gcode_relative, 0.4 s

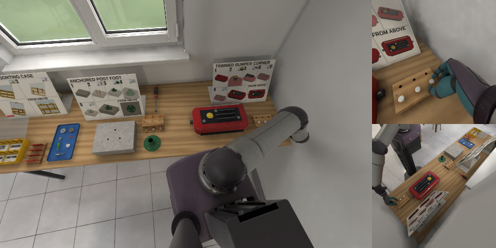R 318 -586 38, 53 32 -78, 52 -85 0, 13, tips 15 27 125, 15 67 126, 6 43 74, -10 40 66, -22 39 60. Base. Camera 3 132 956, 45 -13 -88, -28 -96 0

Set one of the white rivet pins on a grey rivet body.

G91 G1 X1.0 Y-1.2 Z0.0 A0.0 B0.0 C0.0 S2.4
M100 (thumb) 0.2 7.6 0.1
M100 (index) 0.5 -8.4 0.1
